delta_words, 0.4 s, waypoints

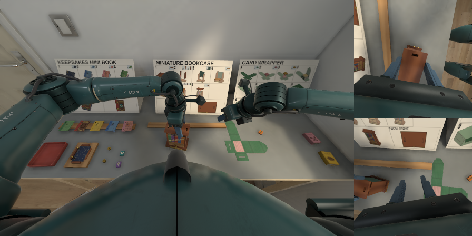R 204 377 322, -13 89 44, 96 0 27, 40. L 18 405 290, 16 99 -3, -20 1 -98, 59. Base. Head 0 50. Camera 542, 0 76 65, 100 0 0

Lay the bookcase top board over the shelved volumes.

R right 1 near 1 tipaway 0 L down 4 near 2 cw 1 tipright 1 close 2 B500499500
